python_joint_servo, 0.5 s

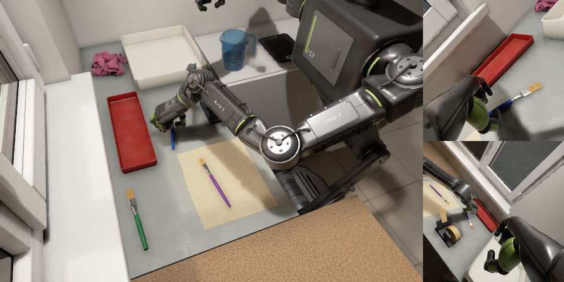R joints 90 94 -49 136 101 -80 26, 325 -302 303, 9 3 -100, 94 33 9, 20, tips 17 22 106, 17 72 108, 6 43 74, -10 40 66, -22 39 59. L joints 65 1 -77 78 31 -77 61, 537 -107 33, 0 -1 -100, -97 23 0, 20, tips 17 -23 106, 17 -71 108, 6 -44 74, -10 -40 66, -21 -39 59. Torso joints 436. Base. Camera 638 548 743, -23 -60 -77, -94 35 1
right.servo_j([1.572, 1.641, -0.863, 2.368, 1.768, -1.389, 0.462])
right.gripper.move(0.020)
right.move_thumb(0.017, 0.022, 0.106)
right.move_index(0.017, 0.072, 0.108)
right.move_middle(0.006, 0.043, 0.074)
right.move_ring(-0.010, 0.040, 0.066)
right.move_little(-0.022, 0.039, 0.059)
left.servo_j([1.143, 0.024, -1.340, 1.362, 0.544, -1.341, 1.073])
left.gripper.move(0.020)
left.move_thumb(0.017, -0.023, 0.106)
left.move_index(0.017, -0.071, 0.108)
left.move_middle(0.006, -0.044, 0.074)
left.move_ring(-0.010, -0.040, 0.066)
left.move_little(-0.021, -0.039, 0.059)
torso.move(0.436)
base.move(0.000, 0.000, 0.000)

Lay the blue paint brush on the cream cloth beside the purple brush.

right.move_index(0.016, 0.071, 0.108)
right.move_little(-0.021, 0.039, 0.060)
left.servo_j([1.092, 0.016, -1.364, 1.302, 0.511, -1.258, 1.050])
left.move_thumb(0.017, -0.022, 0.106)
left.move_index(0.017, -0.072, 0.107)
left.move_middle(0.007, -0.043, 0.074)
